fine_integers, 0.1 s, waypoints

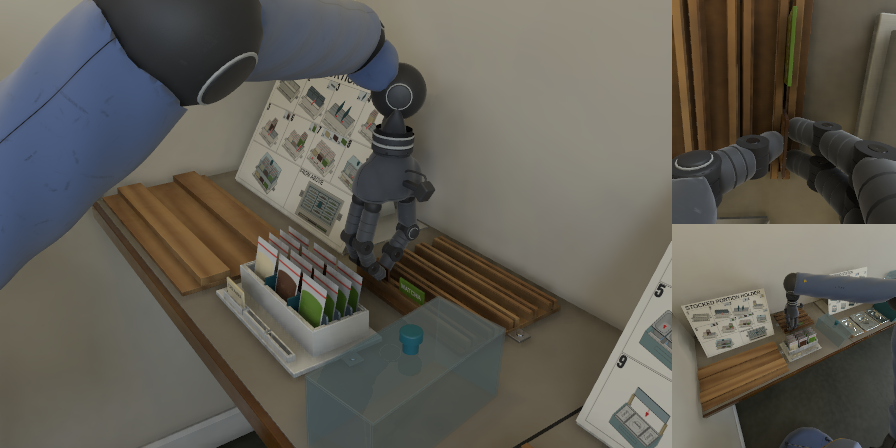R 832 -139 36, -9 0 -100, -99 -6 9, 0, tips 0 -11 177, 15 11 178, -15 11 178. Base. Camera 343 -853 518, 45 78 -44, 86 -50 -1
83196,-13878,3585,22403,-21165,-1040,0,0,-1112,17699,1517,1120,17803,-1517,1117,17799,0,0,0

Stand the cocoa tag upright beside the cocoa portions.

83152,-13900,6877,22464,-21220,-1038,4,0,363,17034,1517,20,17303,-1517,16,17299,3,-7,1
